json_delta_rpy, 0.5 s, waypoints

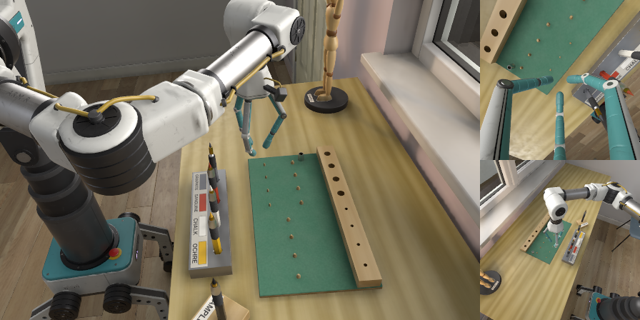R 576 -173 873, -1 0 -100, -100 -4 1, 29, tips 0 -21 199, 18 10 200, -18 10 200. Base. Camera 499 -843 1411, 4 76 -65, 99 -12 -8

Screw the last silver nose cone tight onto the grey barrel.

{"arm": {"position": {"x": 127.4, "y": 68.9, "z": -86.7}, "rotation": {"roll": -0.5, "pitch": -0.8, "yaw": 36.7}, "thumb": {"thumb_x": 0.0, "thumb_y": -0.1, "thumb_z": 0.0}, "index": {"index_x": 0.5, "index_y": -0.2, "index_z": -0.1}, "middle": {"middle_x": -0.1, "middle_y": 0.0, "middle_z": 0.0}}, "base": {"forward": 0.1, "left": -0.1, "turn_left": 0.0}}
